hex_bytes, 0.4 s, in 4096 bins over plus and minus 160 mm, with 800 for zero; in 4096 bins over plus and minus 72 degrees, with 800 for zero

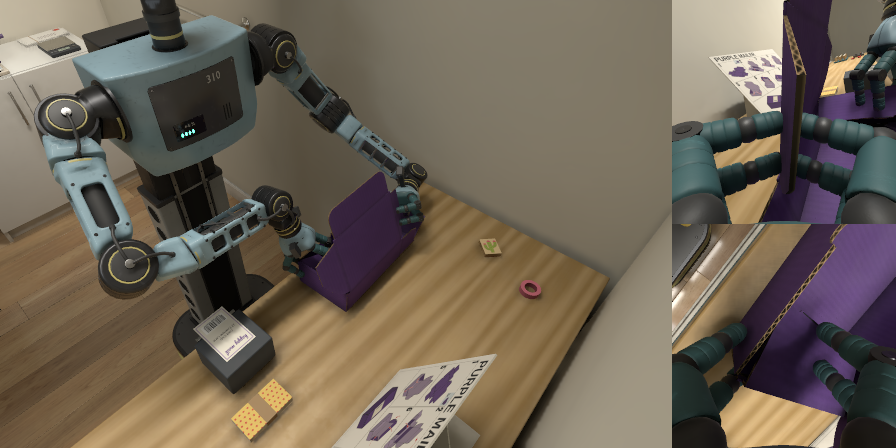R -54 804 671, 38 93 1, 92 -38 4, 56, tips 19 -38 129, 19 34 130, -19 34 128, -19 -37 127. L 148 739 757, -32 -14 -94, -92 30 27, 0, tips 19 7 107, 19 -6 107, -19 -7 106, -19 6 107. Base. Camera 865, 0 70 71, 100 0 0

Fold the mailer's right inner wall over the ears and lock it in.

8147698F597385673E83B8028137F38008008008007F37FD8007E37FF7FA7AB8007AF7A8738FFF800800800800800800800800800800800800800800800
